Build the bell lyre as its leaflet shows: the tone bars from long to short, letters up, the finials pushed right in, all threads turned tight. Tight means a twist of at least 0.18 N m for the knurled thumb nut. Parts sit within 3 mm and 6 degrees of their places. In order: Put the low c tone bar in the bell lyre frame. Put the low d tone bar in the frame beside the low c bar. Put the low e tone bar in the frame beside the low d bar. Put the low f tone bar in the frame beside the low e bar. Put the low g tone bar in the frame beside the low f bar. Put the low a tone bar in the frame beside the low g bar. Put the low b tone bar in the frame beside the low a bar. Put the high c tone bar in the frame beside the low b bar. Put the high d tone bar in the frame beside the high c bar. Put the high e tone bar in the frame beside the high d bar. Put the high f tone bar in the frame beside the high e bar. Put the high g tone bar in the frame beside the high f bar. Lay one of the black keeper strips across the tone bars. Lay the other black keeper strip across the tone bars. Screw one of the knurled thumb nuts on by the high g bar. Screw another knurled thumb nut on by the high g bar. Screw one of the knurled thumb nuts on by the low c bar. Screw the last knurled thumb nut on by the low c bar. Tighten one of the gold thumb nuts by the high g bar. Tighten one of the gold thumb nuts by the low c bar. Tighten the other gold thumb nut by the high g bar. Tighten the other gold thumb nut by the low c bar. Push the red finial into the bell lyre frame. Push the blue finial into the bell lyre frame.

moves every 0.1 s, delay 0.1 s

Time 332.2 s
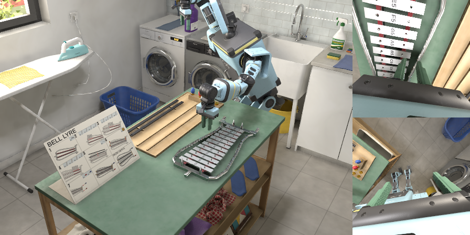C530 R511687886499600501468499595110e542654953 L536754663500600500425500567029e591715714

L483501535500530500500
L478502544501537500500
L476502549501540500500
L476502550500541500500
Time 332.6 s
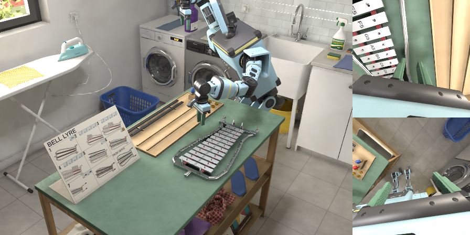C530 R511687886499600501468499595110e542654953 L528755678500600499461501592030e594718714

L476501550500541500500
L476502550501540500500
L476502550501540500500
L476502549501540500500
